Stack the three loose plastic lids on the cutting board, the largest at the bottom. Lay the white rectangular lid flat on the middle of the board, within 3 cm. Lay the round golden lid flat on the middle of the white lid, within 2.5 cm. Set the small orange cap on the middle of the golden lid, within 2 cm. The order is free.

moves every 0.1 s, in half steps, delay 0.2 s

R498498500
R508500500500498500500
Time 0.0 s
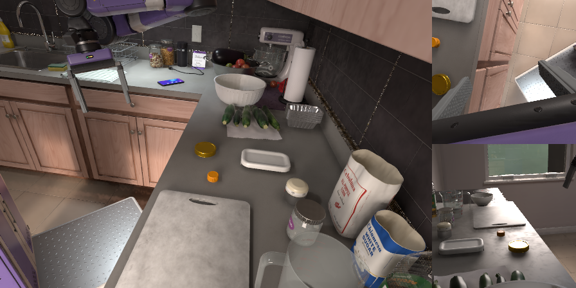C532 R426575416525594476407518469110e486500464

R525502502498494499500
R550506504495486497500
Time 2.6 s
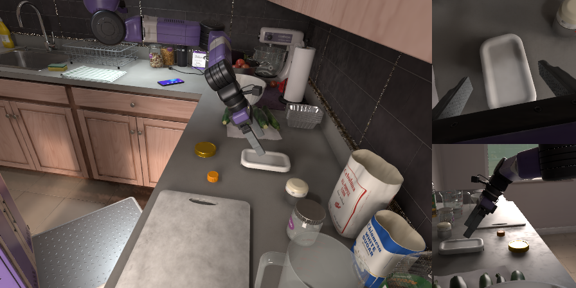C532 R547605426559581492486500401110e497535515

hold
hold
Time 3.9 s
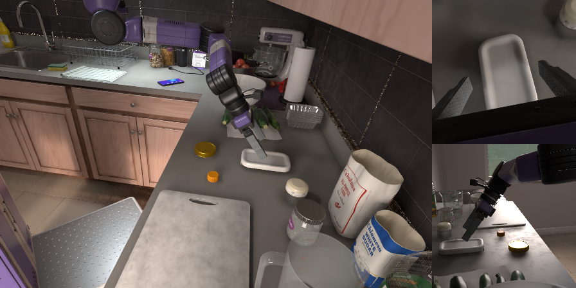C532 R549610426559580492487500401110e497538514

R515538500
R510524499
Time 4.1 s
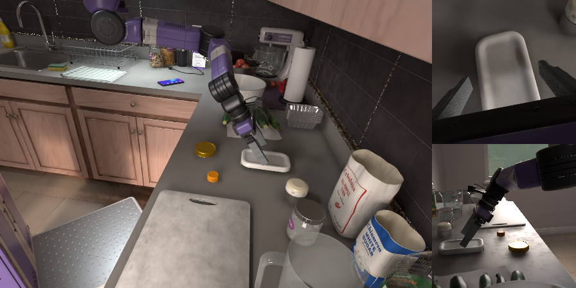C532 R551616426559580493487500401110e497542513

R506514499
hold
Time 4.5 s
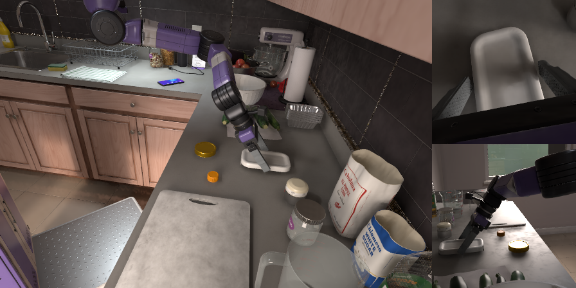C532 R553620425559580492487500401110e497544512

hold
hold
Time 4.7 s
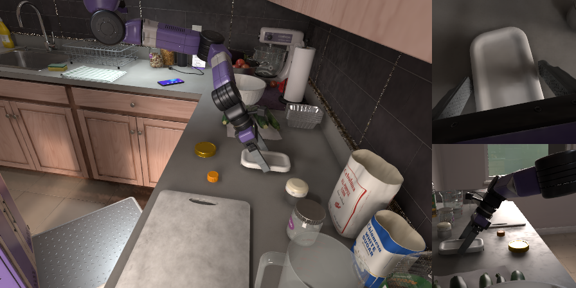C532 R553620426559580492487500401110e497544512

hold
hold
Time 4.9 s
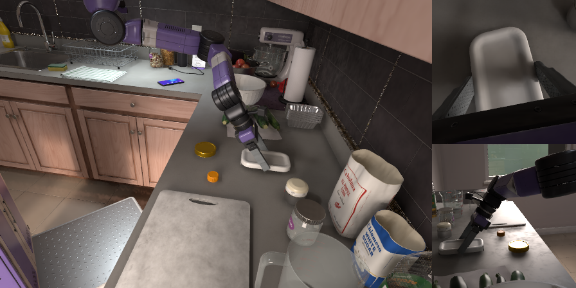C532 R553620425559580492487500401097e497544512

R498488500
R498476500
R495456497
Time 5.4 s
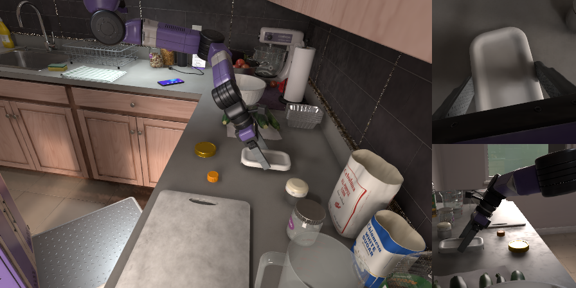C532 R553617425559580492487500401097e497542512

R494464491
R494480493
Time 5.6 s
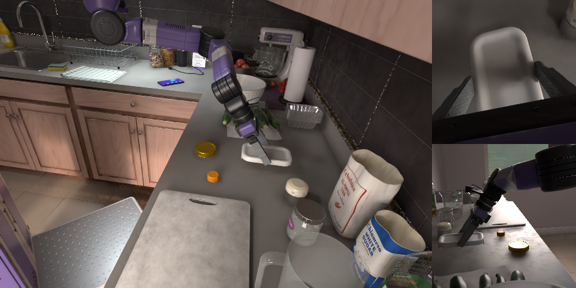C532 R552611424559580492487500401097e497538511

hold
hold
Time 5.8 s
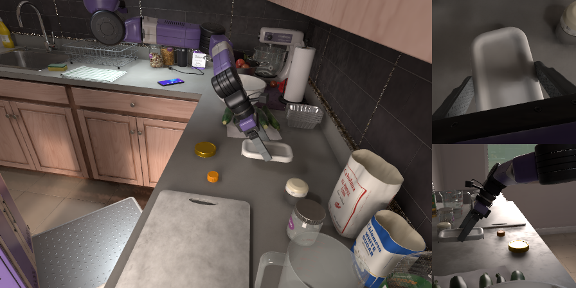C532 R552608423559580492487500401097e498536511

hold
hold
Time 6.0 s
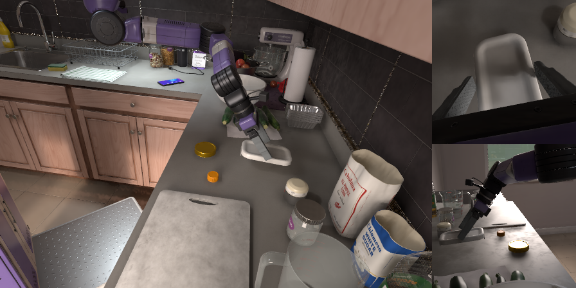C532 R552608423559580492487500401088e498536511

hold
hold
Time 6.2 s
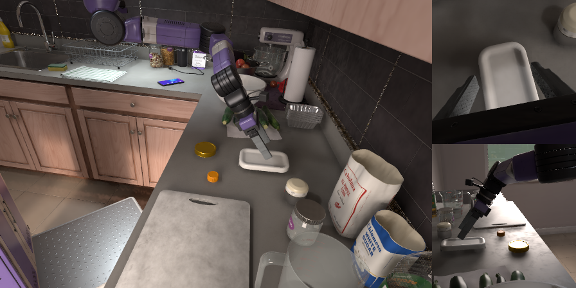C532 R552608423559580492487500401088e498536511

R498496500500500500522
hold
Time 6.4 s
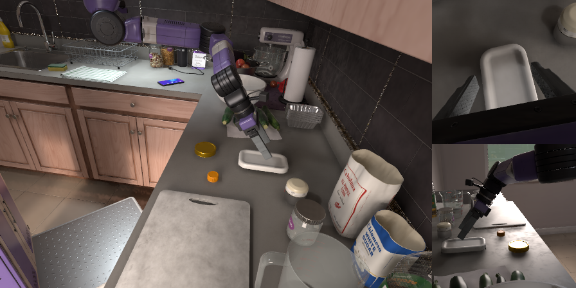C532 R552608423559580492487500401088e498536511

hold
R498498500
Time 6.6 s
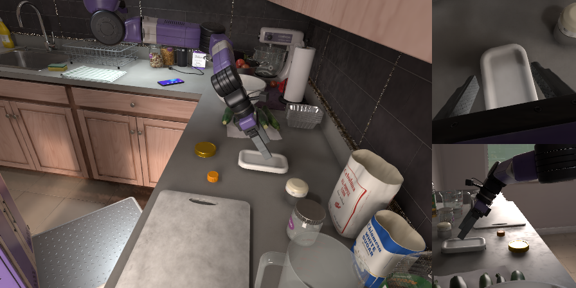C532 R552608423559580492487500401089e498536511

hold
R490500502
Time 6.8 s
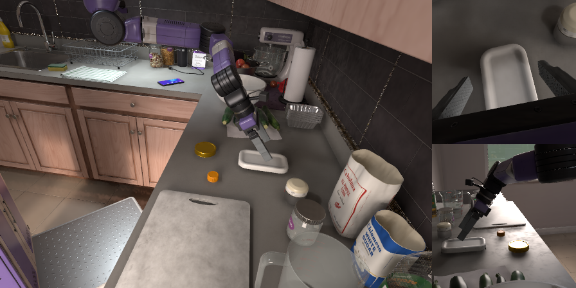C532 R552608423559580492487500401110e498536511

R478504503
R480522503500502500500
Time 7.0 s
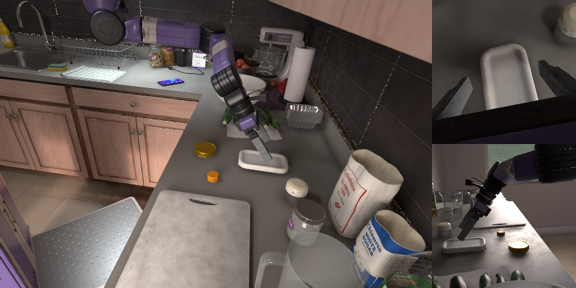C532 R552608423559580492487500401110e498536511

R490544502
R500548502
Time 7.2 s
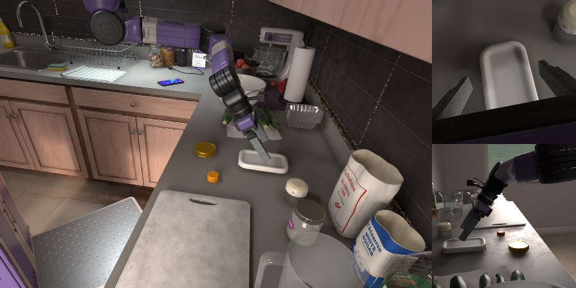C532 R549609424559580492487500401110e497538512

R508540498
R510526498
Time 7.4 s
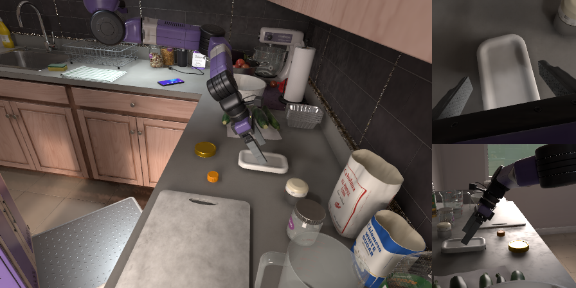C532 R549615424559580492486500401110e497542512

R506514499
R502506501
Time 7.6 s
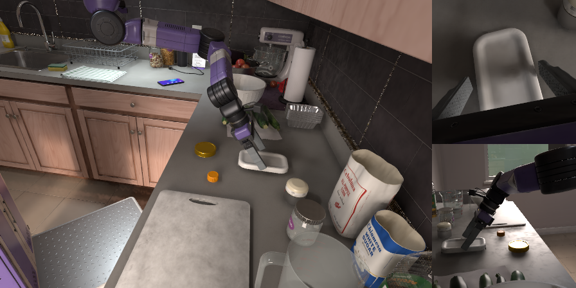C532 R550619424559580492486500401110e497544511

hold
hold
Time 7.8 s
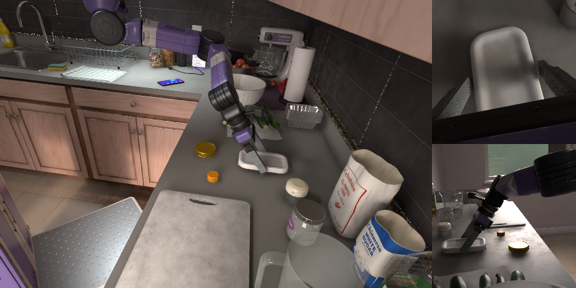C532 R551621424559580492486500401110e497544510

R498496500500500500478
hold
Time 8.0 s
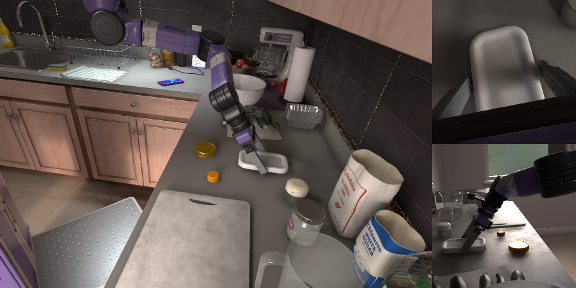C532 R551621424559580492486500401110e497545511

hold
hold
hold
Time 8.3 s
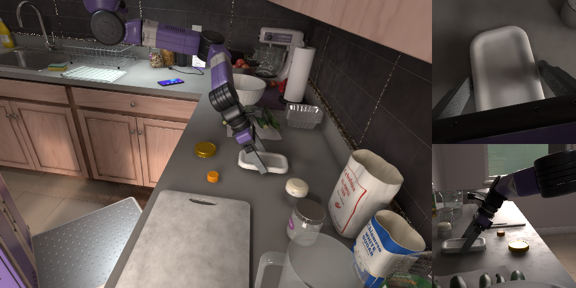C532 R551621424559580492486500401098e497544511

hold
R498496500
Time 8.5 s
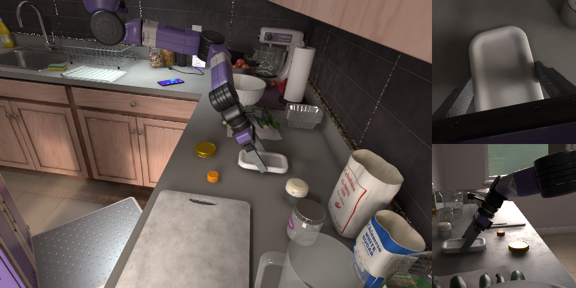C532 R551621424559580492486500401097e497544511

R498488500
R498478500
R497462497
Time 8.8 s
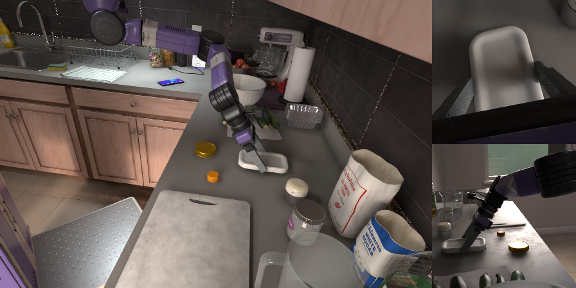C532 R551620424559580492486500401097e497544511

R494446493
R491446490e503466497
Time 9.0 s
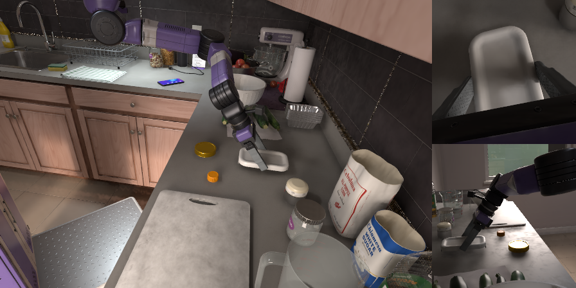C532 R551617423559580492486500401097e497542511

R493460489e503470495
R496478493
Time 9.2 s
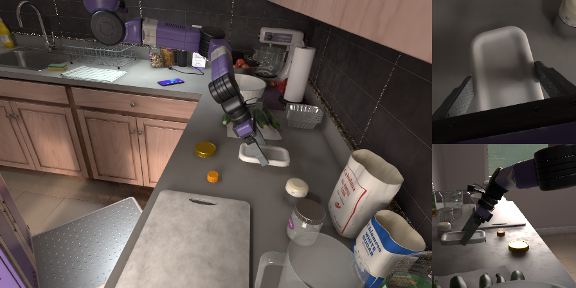C532 R550611422559580492486500401097e498538511

R498490499
hold
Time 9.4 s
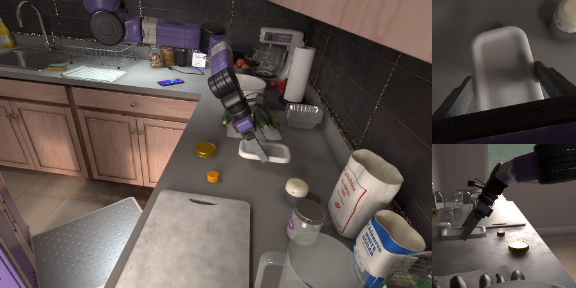C532 R549608421559580492486500401097e498537510

hold
hold
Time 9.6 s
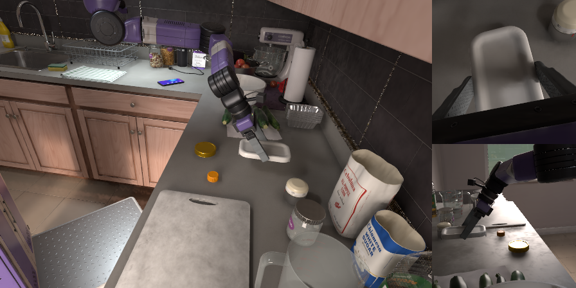C532 R549608422559580492486500401097e498536510

hold
hold
R499498502
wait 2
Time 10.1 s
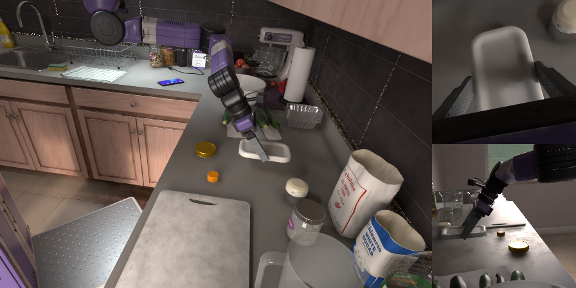C532 R549608422559580492486500401097e498536510

R491496488500504498500
R482492471500508498500
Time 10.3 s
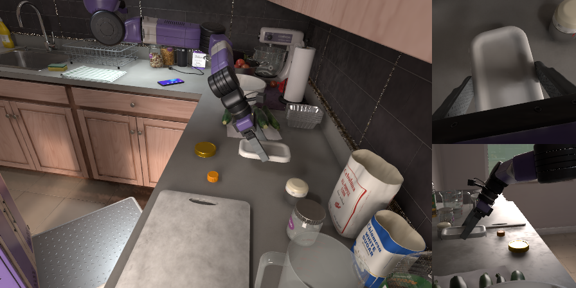C532 R549608422559580492486500401097e498537510

R468486446500512500500
R454482425500516500500
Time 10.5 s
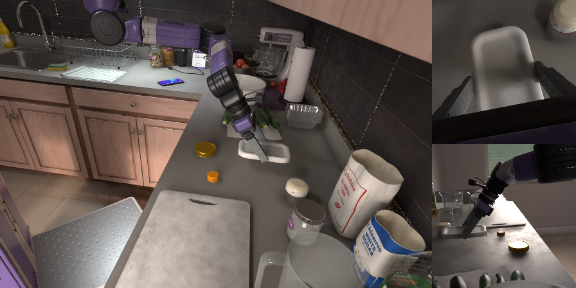C532 R548608419559580490483500401097e498537509

R447484412500520500500
R445486407498522500500
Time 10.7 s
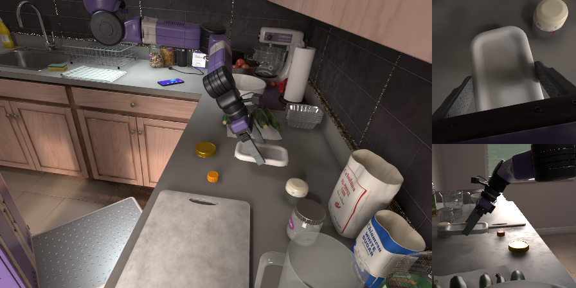C532 R543606411558580487477500403097e498536504

R443488405498522500500
R443492405500522500500e496494437
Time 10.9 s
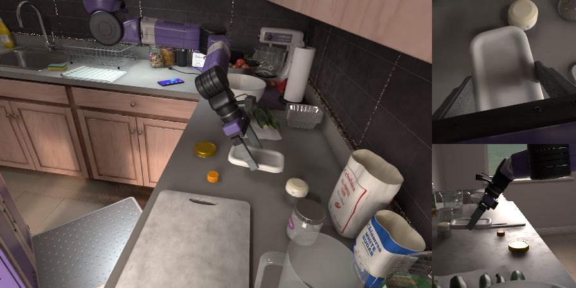C532 R537605401557580482469500405097e498536497

R443494405500522500500
R443496405500522500500
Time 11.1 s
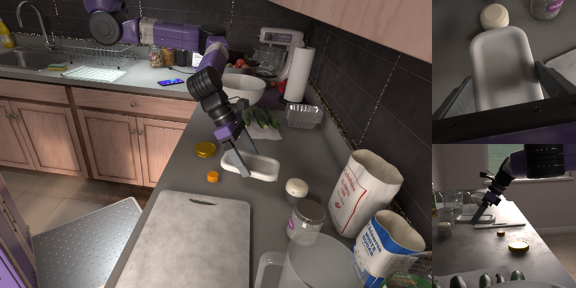C532 R531605390555580477462500408097e498536490

R441500406498522500500
R441498406498522500500
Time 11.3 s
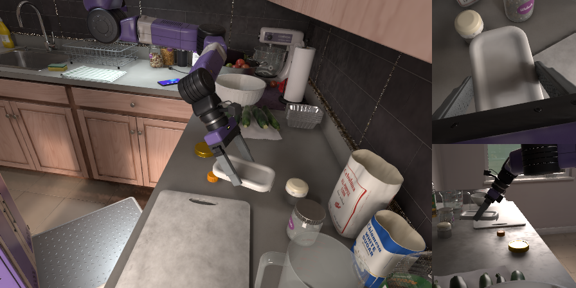C532 R524605380553581473454500411097e497536482

R443498407500522498500
R443498407500522498500
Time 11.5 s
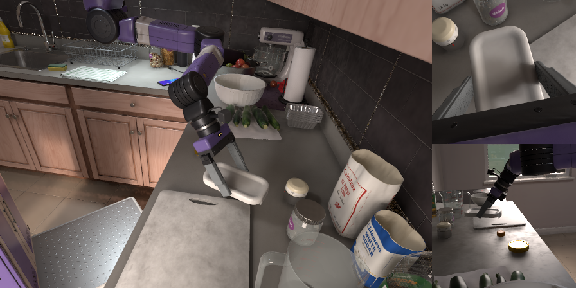C532 R518605369550581468447500415097e495537474

R441500408498522500500
R441502408498522500500e472504431
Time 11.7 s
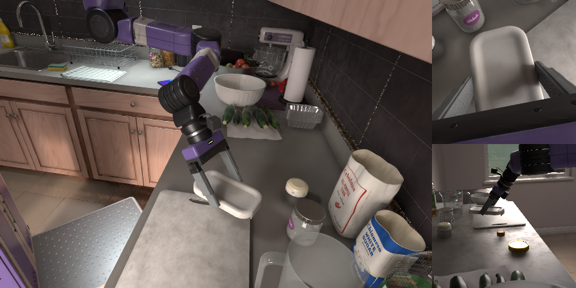C532 R512605359548580465440500420097e492537466

R444508409500520498500e467504428
R447514414500516498500e463510429
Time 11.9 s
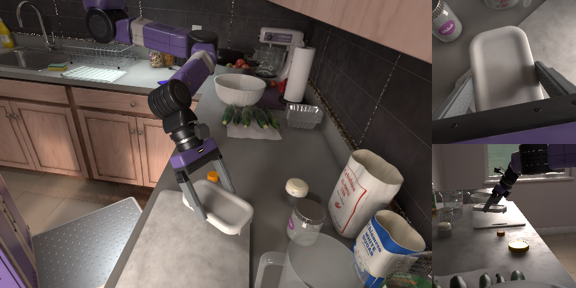C532 R505606349544581461434500425097e489538459

R456524431498510500500
R466532449
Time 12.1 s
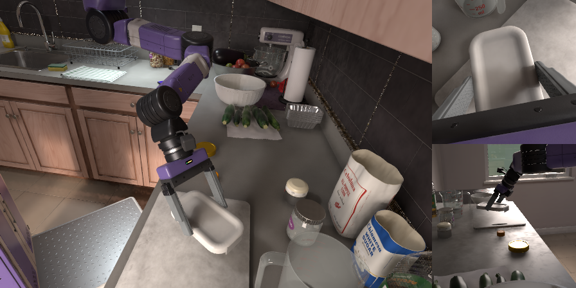C532 R500608339542580458429501430097e485539451

R480538470
R491536488
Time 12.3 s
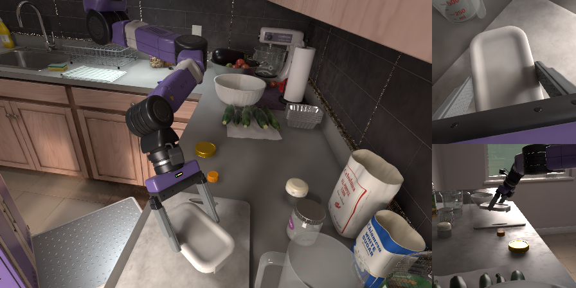C532 R496612333541581457428500431097e481542445

R498526499
R497514503
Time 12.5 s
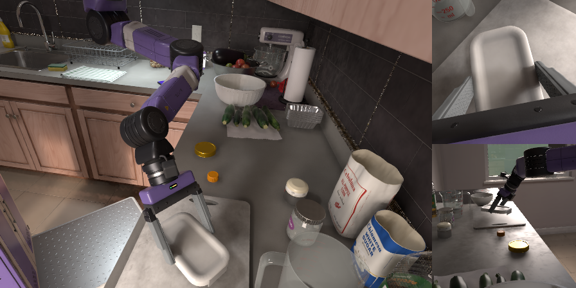C532 R495616331541580457428500431097e479544443

hold
R499498502
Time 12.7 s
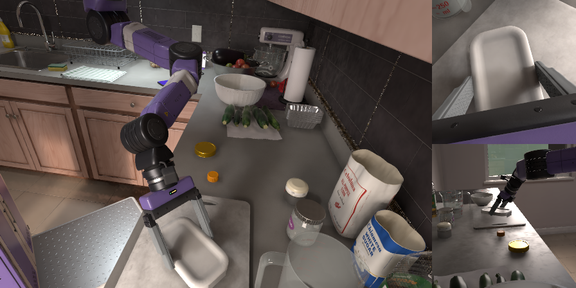C532 R495618331541580457428500431097e479546443

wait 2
R498498500500500500513
hold
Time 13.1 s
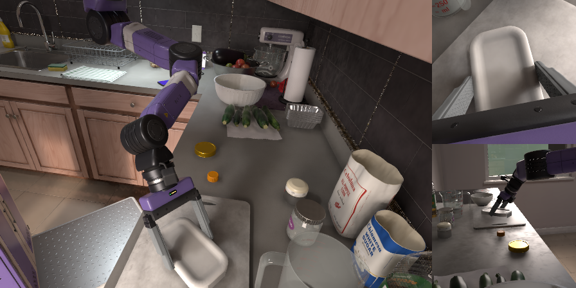C532 R495618331541580457428500431097e479546443

hold
hold
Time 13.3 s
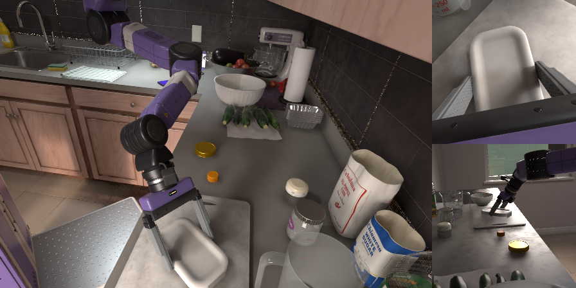C532 R495618331541580457428500431110e479546443

R499492502
R495484505
R492470510
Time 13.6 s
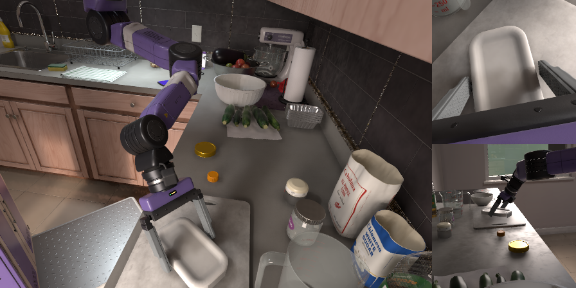C532 R495618331541580457428500431110e479546443

R487454514
R485450514
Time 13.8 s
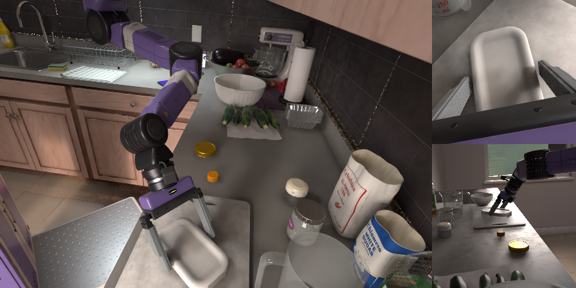C532 R494616332541580457428500431110e480544444

R488458511
R492474508
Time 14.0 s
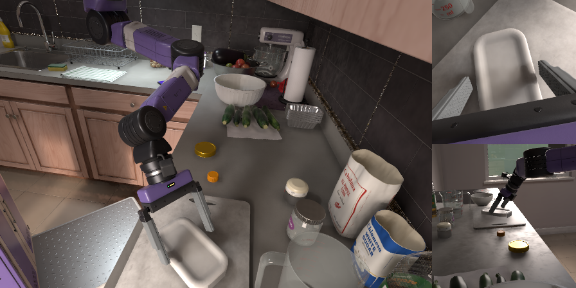C532 R493611333541580457428500431110e481541446

hold
hold
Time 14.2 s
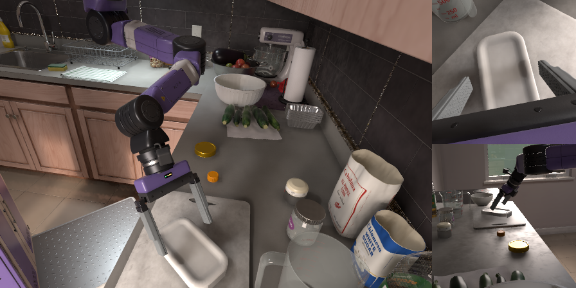C532 R492608334541580457428500431110e482540446

hold
R498496515500500500495
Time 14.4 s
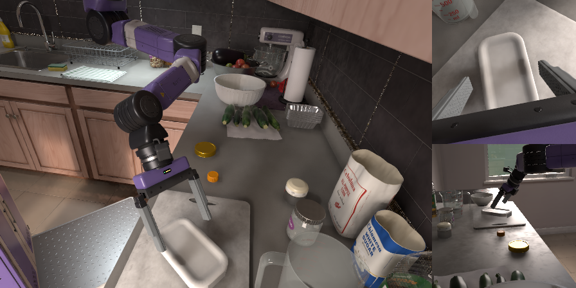C532 R492607335541580457428500431110e482539446

R498496533
R501496562
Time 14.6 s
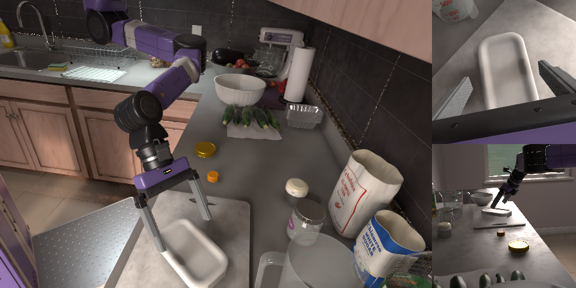C532 R491607336541580457428500431110e483539447

R501496586
R501494601502502501500e540488585
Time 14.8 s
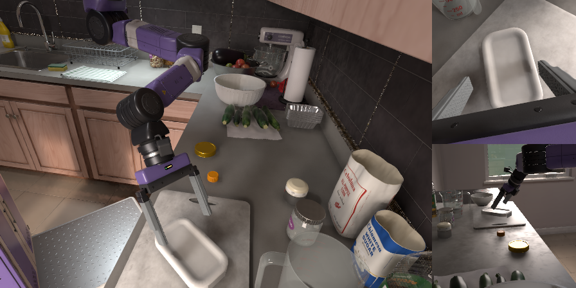C532 R492607342541580457428500431105e486539453

R500494607e538482593
R503494609
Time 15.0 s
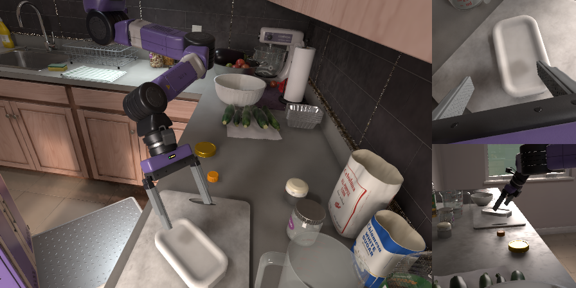C532 R492607353541580457427500431105e491538462

R503496611502500501500
R501494609
